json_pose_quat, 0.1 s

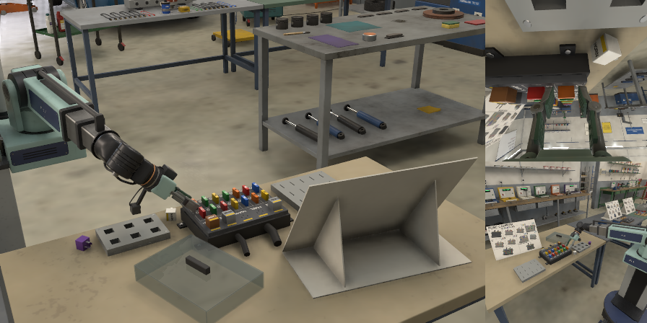R 307 -571 72, 71 -1 -71, 2 100 0, 40. Base. Camera -210 -1816 812, 44 79 -42, 87 -49 -2
{"arm": {"position": [0.307, -0.571, 0.072], "rotation": [0.381, 0.008, 0.924, -0.003], "gripper": 0.040}, "base": [0.000, 0.000, 0.000]}

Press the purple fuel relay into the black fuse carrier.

{"arm": {"position": [0.307, -0.571, 0.077], "rotation": [0.378, 0.008, 0.926, -0.004]}}
